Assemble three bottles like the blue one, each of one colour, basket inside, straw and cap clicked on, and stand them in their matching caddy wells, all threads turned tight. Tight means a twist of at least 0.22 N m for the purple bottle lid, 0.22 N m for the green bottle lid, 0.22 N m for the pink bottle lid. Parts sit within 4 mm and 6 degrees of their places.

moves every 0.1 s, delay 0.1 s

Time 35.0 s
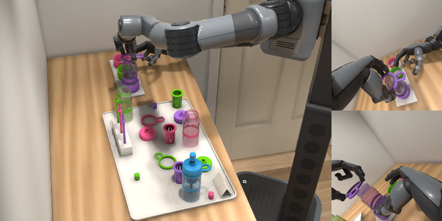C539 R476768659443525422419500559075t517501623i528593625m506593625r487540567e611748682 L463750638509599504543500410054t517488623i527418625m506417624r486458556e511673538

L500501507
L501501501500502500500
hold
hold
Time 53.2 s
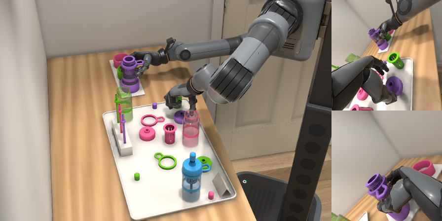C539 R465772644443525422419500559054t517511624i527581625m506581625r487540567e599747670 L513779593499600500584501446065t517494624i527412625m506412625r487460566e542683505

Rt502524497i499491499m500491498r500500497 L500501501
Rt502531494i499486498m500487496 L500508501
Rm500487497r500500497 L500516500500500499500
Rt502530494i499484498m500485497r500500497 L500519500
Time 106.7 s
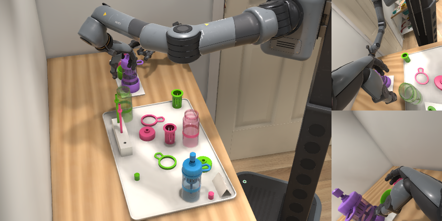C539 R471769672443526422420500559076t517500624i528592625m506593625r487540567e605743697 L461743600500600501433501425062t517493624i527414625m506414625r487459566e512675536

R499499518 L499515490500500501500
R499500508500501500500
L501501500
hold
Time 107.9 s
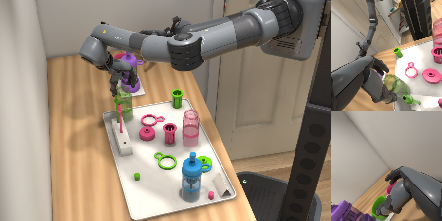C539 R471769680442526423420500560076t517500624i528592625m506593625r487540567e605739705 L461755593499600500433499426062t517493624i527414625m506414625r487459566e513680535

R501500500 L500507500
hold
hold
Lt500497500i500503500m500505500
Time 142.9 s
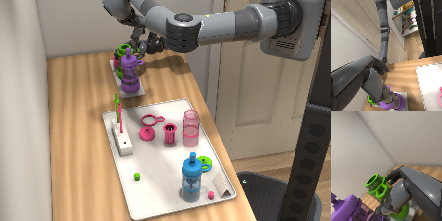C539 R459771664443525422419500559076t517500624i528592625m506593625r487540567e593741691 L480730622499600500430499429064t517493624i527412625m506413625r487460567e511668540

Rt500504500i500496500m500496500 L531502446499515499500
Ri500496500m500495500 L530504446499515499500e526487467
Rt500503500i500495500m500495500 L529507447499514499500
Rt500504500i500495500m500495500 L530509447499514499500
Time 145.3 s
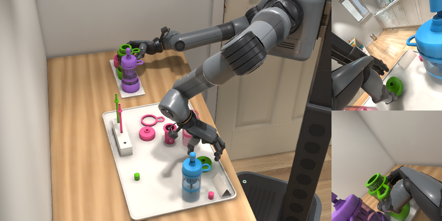C539 R459771664443525422419500559051t517511623i526578625m506579625r487540558e593741690 L530777532500600500400500502064t517493624i527412625m506413625r487460567e548661503

hold
Rr500502499
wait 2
L499506501
L499512501499500501500
L499515501
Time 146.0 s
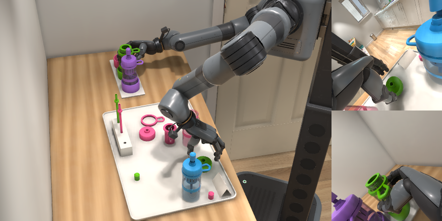C539 R459771664443525422419500559051t517511623i526577625m506579625r486543556e593741690 L530778532500600500400500502064t517493624i527412625m506413625r487460567e547661504

L499516500
L501515500
L501512500
L500507500
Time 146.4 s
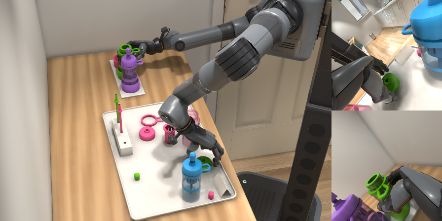C539 R459771664443525422419500559051t517511623i526577625m506579625r486543556e593742690 L530785533499600499400499502064t517493624i527412625m506413625r487460567e544666504

hold
hold
Lt500497500i500501500m500503500
Lt500495500i500503500m500505500
Lt500495500i500504500m500505500
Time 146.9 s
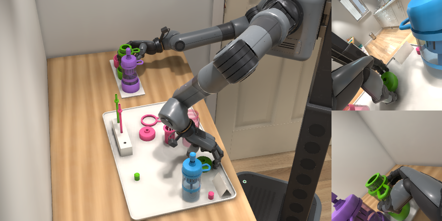C539 R459771664443525422419500559051t517511623i526577625m506579625r486543556e593741690 L530787533499600499400499502064t517493624i527413625m506413625r487460567e543667504

Lt500496500i500504500m500505500
Lt500496500i500504500m500505500
Li500504500m500502500
Lt500501500i500504500m500500499
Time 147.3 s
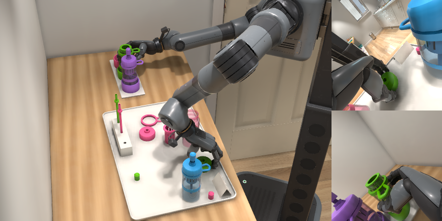C539 R459771664443525422419500559051t517511623i526577625m506579625r486543556e593741690 L530787533499600499400499502054t517489624i527418625m506419625r487460567e544667504

Li500505500m500499500
Lt500497500i500501500m500503500
Lt500489499i500503499m500506499r500500498
Lt501482498i500505499m500509498r500500497
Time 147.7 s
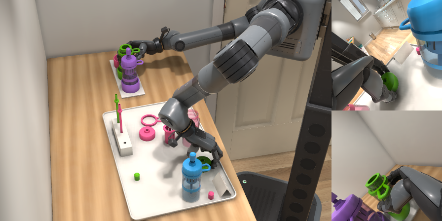C539 R459771664443525422419500559051t517511623i526577625m506579625r486543556e593741690 L530787533499600499400499502054t517490624i527420625m506419625r487460567e544667504

Li500506499
Lt501483498i499508499m500509498r500500497
Lr500500497
hold
Lr500500497
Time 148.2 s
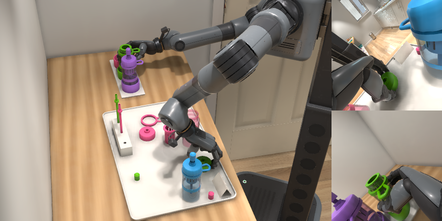C539 R459771664443525422419500559051t517511623i526577625m506579625r486543556e593741690 L530787532499600499400499502051t517487624i527420624m506420624r487460562e544667504

hold
L500498500
L500491500r500499497
L500483500
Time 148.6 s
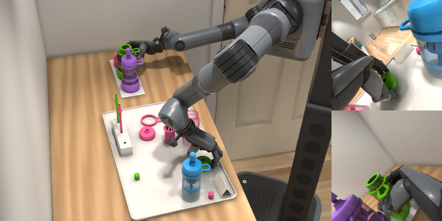C539 R459771664443525422419500559051t517511623i526577625m506579625r486543556e593741690 L530786532499600499400499502051t517487624i527420624m506420624r487460559e544667504

L500478501
L500476501
L500473500t502483498r500498499
L499468501
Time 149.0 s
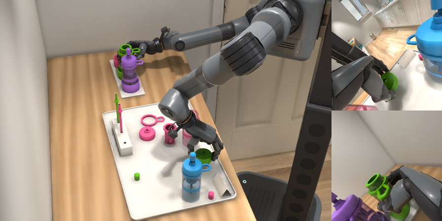C539 R459771664443525422419500559051t517511623i526578625m506579625r486543556e593741690 L530777533499600499400499502051t517487624i527420624m506420624r487459557e547661503

L497458506500497500500
L494449512500493499500
L488448522500487499500
L483452530500482500500
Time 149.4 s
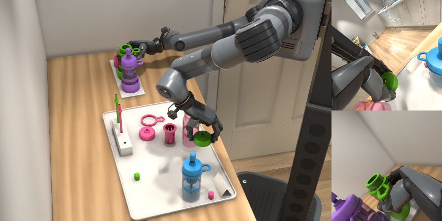C539 R459771664443525422419500559051t517511623i526578625m506579625r486543556e593741690 L528757536499600499400499495051t517487624i527420624m506420624r486457556e555651503

L479458537500478500500
L477463542501475499500
L474469547501473499500
L473474550501472500500
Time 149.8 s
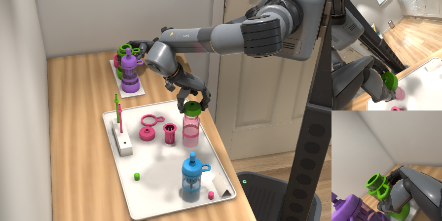C539 R459771664443525422419500559051t517511623i526578625m506579625r486543556e593741690 L519740553499600499407499462051t517487624i527420624m506420624r486457556e557649504

L472478551501471500500
L471481552501469500500
L471484553501469500500
L471487554501469500500
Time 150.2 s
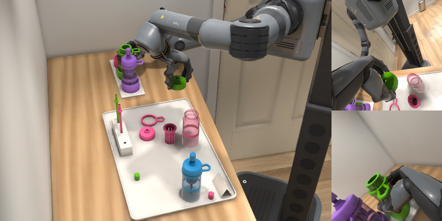C539 R459771664443525422419500559051t517511623i526578625m506579625r486543556e593742690 L507731574500600499432499427051t517487624i527420624m506420624r486457556e550652505

L471491555501468500500e476507510
L470493555501468500500e475506512
L469494556501468501500
L470497556501468501500
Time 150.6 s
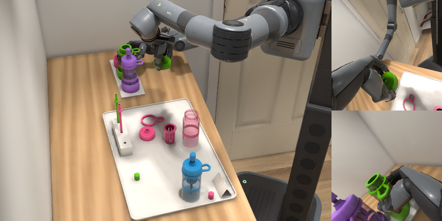C539 R459771664443525422419500559051t517511623i526578625m506579625r486543556e593741690 L495727597501600499471499404051t517487624i527420624m506420624r486457556e540655509

L470499556501468501500
L470501556501468501500
L470504556501468501500
L471506556501468501500
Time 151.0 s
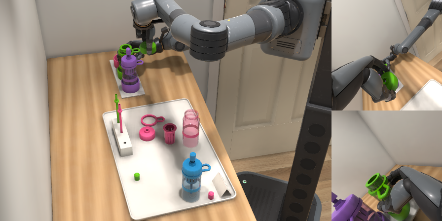C539 R459771664443525422419500559051t517511623i526578625m506579625r486543556e593741690 L482726620501600499518498402051t517487624i527420624m506420624r486457556e527661518

L471509556501468502500e467515543
L471513556501469502500e469520547
L472517555501470502500e472525552
L474522552501471501500e477527557
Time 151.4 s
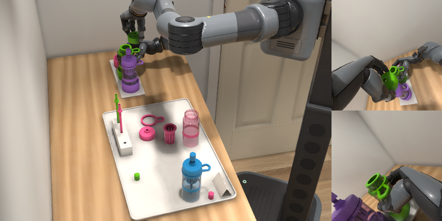C539 R459771664443525422419500559051t517511623i526578625m506579625r486543556e593741690 L469730643501600499560499420051t517487624i527420624m506420624r486457556e513668536

L477530546501474501500e484529556
L480534539501478502500e491528550
L488532525501486502500
L495526512500493501500
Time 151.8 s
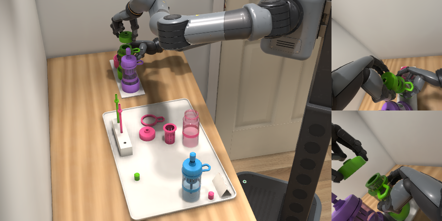C539 R459771664443525422419500559051t517511623i526578625m506579625r486543556e593741690 L459743661501600500584499446051t517487624i527420624m506420624r486457556e506679559

L499515504
L500506501
L500501500501500501500
hold
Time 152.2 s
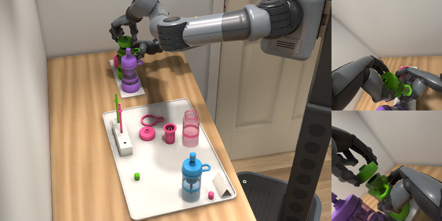C539 R459771664443525422419500559051t517511623i526578625m506579625r486543556e593741690 L458748662500600500586500449051t517487624i527420624m506420624r486457556e506683564

hold
L500500500499500500500
L497502501496500497500
L495503502494500493500
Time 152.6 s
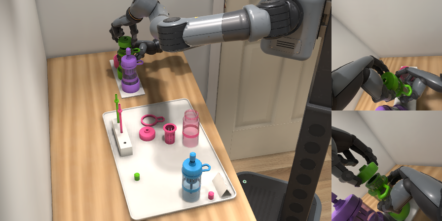C539 R459771664443525422419500559051t517511623i526578625m506579625r486543556e593741690 L458748662500600499586499449051t517487624i527420624m506420624r486457556e506684564

L495503503493500491500
L495503503493500492500
L498504502495501495500
L500504500
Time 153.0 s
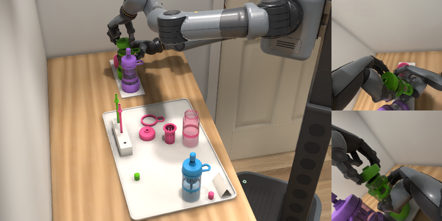C539 R459771664443525422419500559051t517511623i526578625m506579625r486543556e593741690 L456750663512599490585484449051t517487624i527420624m506420624r486457556e505682571

L502504499
Rt503530495i499485497 L503504498
L504503498501500502500
L504503498502500504500
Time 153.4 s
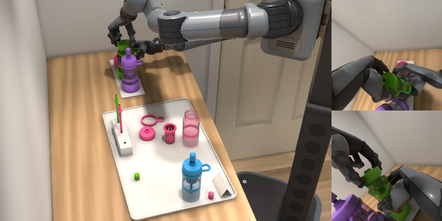C539 R459771664443525422419500559051t517511623i526577625m506579625r486543556e593741690 L457752662512599489584484449051t517487624i527420624m506420624r486457556e505683572

L503503498504500506500
L502504498505499508500e501504486
L502504499505500508500e501505488
L501505499504500506500e501504491
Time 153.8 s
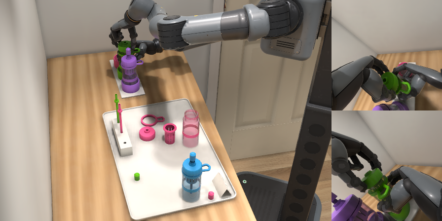C539 R459771664443525422419500559051t517511624i526577625m506579625r486543556e593741690 L458753662502600494586495449051t517487624i527420624m506420624r486457556e506684568

L501506500502500503500
L500505501
hold
L500500500500500500500
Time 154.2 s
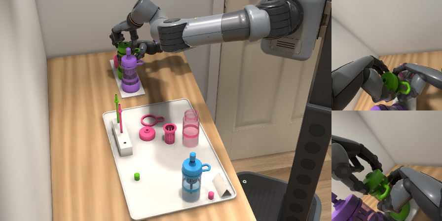C539 R459771664443525422419500559050t517511624i526577625m506579625r486543556e593741690 L458754662498600497586500449051t517488624i527421624m506420624r486457556e506685566

hold
hold
hold
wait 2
L500500501500503500500
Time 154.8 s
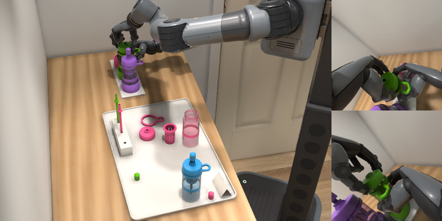C539 R459771664443525422419500559050t517511624i526577625m506579625r486543556e593741690 L458754662498600497586500449051t517488624i527421624m506420624r486457556e506685565

L500501500500513500500
L500502500500526499500
L500502499499538498500
L500502499499545498500
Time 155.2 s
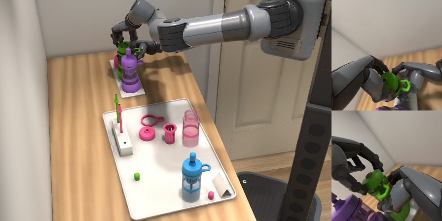C539 R459771664443525422420500559050t517511624i526577625m506579625r486543556e593741690 L458754662498600497574499433051t517488624i527421624m506420624r486457556e506684563

L500501500501544496500
R500500501 L500500501501544495500
L500501500499550499500
L500502499500555502500
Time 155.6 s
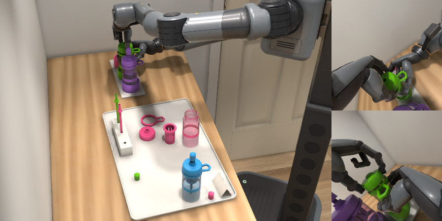C539 R459772664443525422419500559050t517511624i526577625m506579625r486543556e593741690 L458754662501600497519497402051t518488624i527421624m506420624r486457556e505681566

L500502500500555500500
L504500505500548499500
L503502501499526498500
L502502498t499483498i500507500m500508499
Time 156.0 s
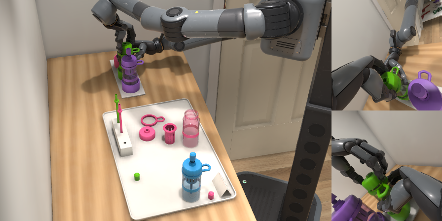C539 R459772664443525422420500559050t518511624i526578625m506579625r486543556e593741690 L458754662497600498446497416051t519488624i527420624m506421624r486457556e509687591

Rt500530494 L500502496499501500500
L500502497
hold
Lt499488499i500505500m500506499
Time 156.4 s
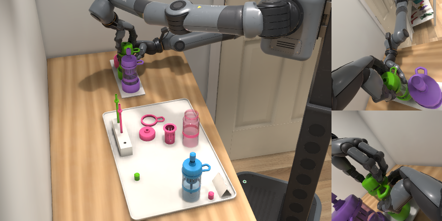C539 R459772664443525422419500559050t517511624i526577625m506579625r486543556e593741690 L458754661498600498440497420051t518487624i527420625m506420625r486457556e511687596

L501502501499499499500t500497500i500502500m500502500
L500502500500496499500t500501500i500499500m500499500
L499502499500487500500t500501500i500499500m500499500e489500465
L500502498501479500500t500501500i500497500m500498500
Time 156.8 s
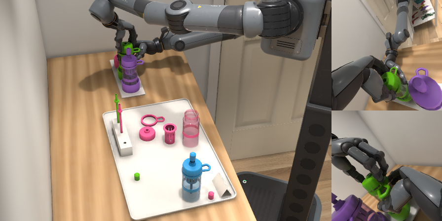C539 R459771664443525422419500559050t517511624i526577625m506579625r486543556e593741690 L458754662499600498442498419053t518489624i527420625m506420625r486457556e511687595

L501502498501469499500t500502500i500497500m500497500
L502501500501459499500t500504500i500496500m500496500e492487446
L502500501501458500500t500503500
L502500501501463500500t500501500r500501504
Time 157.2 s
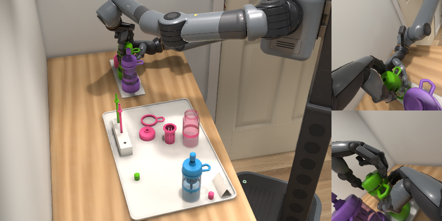C539 R459772664443525422419500559050t516511624i526577625m506579625r486543556e593741690 L458755661499600498483498402058t517491624i527416625m506417625r486457556e506685573

L501500501501468500500r500501505
L501500501501470500500r500503507e499476492
L501500501501471500500r500502507
L500500501500471500500t499500500
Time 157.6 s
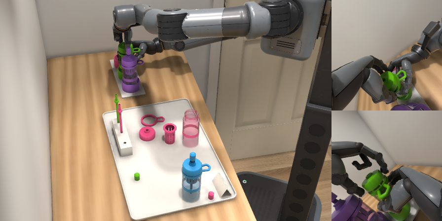C539 R459772664443525422419500559050t516511624i526577625m506579625r486543556e593741690 L458755661500600499533499405061t517492624i527415625m506415625r487458561e505675566

L500500501500471500500r500500503e500501500
L499500500500464501500
L499499501501455501500
L499499501501451501500
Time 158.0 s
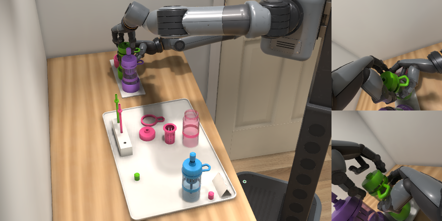C539 R459771664443525422419500559050t516511624i526577625m506579625r486543556e593741690 L458755661500600498571499430061t517492624i527415625m506415625r487460566e505675565

L498499501500450501500e501511530
L499500501500449500500
L499500501499449500500
L499500500499449500500e510511548
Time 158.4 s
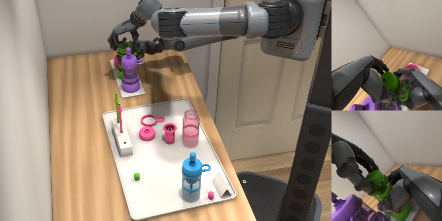C539 R459771664443525422419500559050t516511624i526577625m506579625r486543556e593741690 L457755662500600500600500496061t517492624i527415625m506415625r487460566e505681576

L500500499499450500500
L501500499499451500500
L501501499499453500500m500501500e525509554
L501501500499465500500t500495500i500505500m500505500
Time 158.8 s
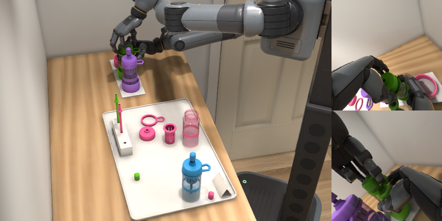C539 R459771664443525422419500559050t516511624i526577625m506579625r486543556e593741690 L457755661500600500577500564061t517492624i527415625m506415625r487460566e511686595

Rt503530495 L501499501499483500500e515499526
L502500499500494500500m500505500
L500499498500498500500t500501500i500505500m500505500
L500500499500507499500i500505500m500501500
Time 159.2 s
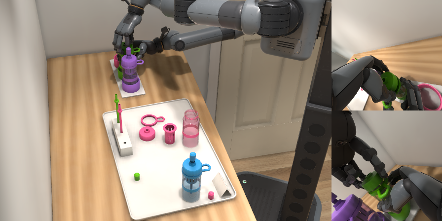C539 R459771664443525422419500559050t517511624i526577625m506579625r486543556e593741690 L457755662499600500551501586054t516489624i527419625m506419625r487460566e517687608

L500500501500520500500i500505500m500499500
L501500501500533500500t500495500i500501500m500502499
L501500500500544499500t500488500i500503500m500506499r500500498
L501500500500549499500t501482498i500506499m500508498r500500497e481484453
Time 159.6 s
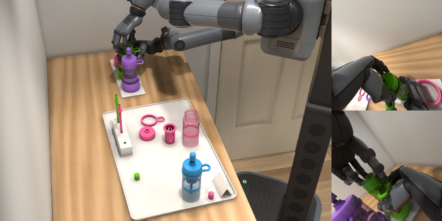C539 R459771665443525422419500559050t517511624i526577624m506579625r486543556e593741690 L457755662499600499572501569054t517491624i526422625m506419625r487460566e512684599

L501501500501550499500i499507499m500508498
L501500500501551499500t501483498i499509499m500509498r500500497e489485456
L501500500501551499500t500484498r500500497
L501500500501551499500e497488463
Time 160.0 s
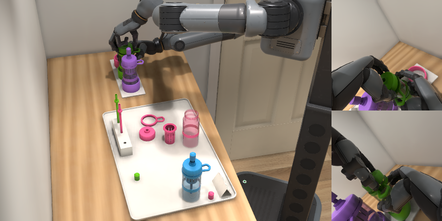C539 R459772664443525422419500559050t517511624i526577624m506579625r486543556e593741690 L457755662500600499600500502051t517488624i526421625m506420624r487460563e506678579

L501500500500551499500r500500497
L501500500500546499500
Re500501500 L501501500501538499500e500486493
L501501500501533499500r500499498
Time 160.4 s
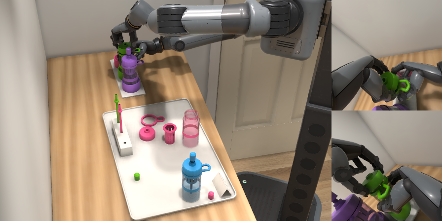C539 R459772664443525422419500559050t517511624i526577624m506578625r486543556e593741690 L458755662500600498576499435050t516488624i526421625m506420624r487459560e505674567

L500500500500530499500
L499500500500527500500
L499500500500525500500r500499499e499512502
L500500500500525500500e500528495
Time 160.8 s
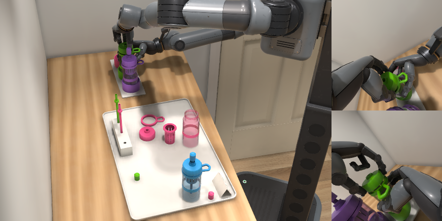C539 R459772664443525422419500559050t517510624i526577624m506578625r486543556e593741690 L458755662500600499539500408050t516488624i526422625m506420624r487459558e505668569

L500499499500528500500e501540497
L499499499499534500500e504547509
L499500499499539500500
L500500499500535499500
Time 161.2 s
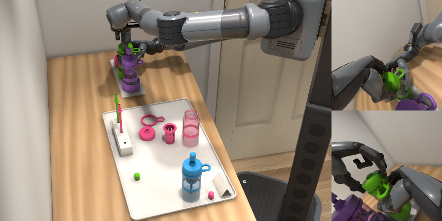C539 R459771664443525422420500559050t517511624i526577624m506578625r486543556e593741690 L458755662500600499498499400051t516488624i526422625m506421624r487458557e505684569

L500499500500527500500
L500499500500523500500
L499499500500522501500e510503543
L499499500500519501500
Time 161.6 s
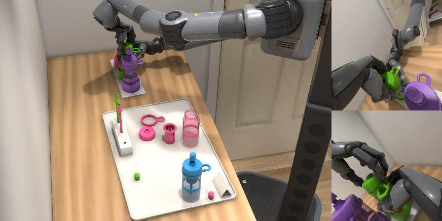C539 R459772664443525422420500559050t517511624i526577624m506578625r486543556e593741690 L458755661500600500455500411051t516488624i526422625m506421624r487458557e508689584

L501500500499511500500
hold
hold
hold
